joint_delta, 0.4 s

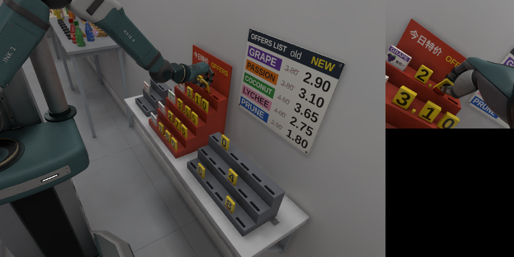R joints -96 37 105 -31 9, -35 685 253, -16 53 -84, 4 85 53, 4, tips 16 35 124, 24 54 125, 7 55 125. Torso joints 665. Base. Camera 687 174 688, -68 43 -60, 52 85 2

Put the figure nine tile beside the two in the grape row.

R503503418690501496t502512496i499494498m500496498 B500500500
